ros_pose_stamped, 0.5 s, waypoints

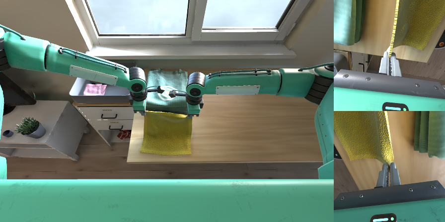R 517 -114 876, 0 -1 -100, 100 1 0, 5. L 522 114 896, 0 1 -100, -100 0 0, 3. Base. Head 0 54. Camera 129 0 1460, 58 0 -81, 0 -100 0
right_pose: {position: {x: 0.5168, y: -0.1137, z: 0.8761}, orientation: {x: 0.704, y: 0.711, z: -0.005, w: 0.002}}
right_gripper: {position: 0.0051}
left_pose: {position: {x: 0.5219, y: 0.1142, z: 0.8960}, orientation: {x: -0.707, y: 0.707, z: 0.002, w: 0.003}}
left_gripper: {position: 0.0028}
base: {forward: 0.0000, left: 0.0000, turn_left: 0.000}
head: {pan: 0.000, tilt: 0.948}

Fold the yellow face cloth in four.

right_pose: {position: {x: 0.5573, y: -0.1133, z: 0.8504}, orientation: {x: 0.704, y: 0.710, z: -0.004, w: 0.003}}
right_gripper: {position: 0.0069}
left_pose: {position: {x: 0.5643, y: 0.1141, z: 0.8679}, orientation: {x: -0.708, y: 0.706, z: 0.001, w: 0.004}}
left_gripper: {position: 0.0027}
base: {forward: -0.0002, left: 0.0000, turn_left: 0.000}
